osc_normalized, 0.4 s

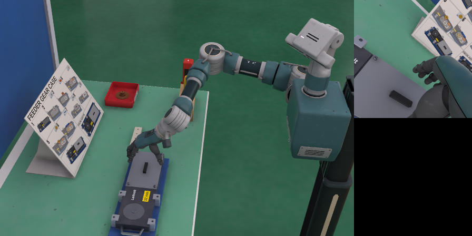R 604 63 96, 1 -2 -100, 100 -2 1, 96, tips 15 -11 123, 21 104 125, 4 103 127, -13 95 123, -27 86 109. Base. Camera 400 1291 1236, 6 -79 -60, -99 -10 3

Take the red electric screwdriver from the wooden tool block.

[-0.017, -0.069, 0.031, -0.009, 0.004, 0.000, -0.88, 0.000, 0.049, 0.006, 0.000, -0.069, 0.005, 0.001, -0.047, -0.008, 0.001, -0.044, -0.002, 0.008, -0.046, 0.019, 0.000, 0.000, 0.000]
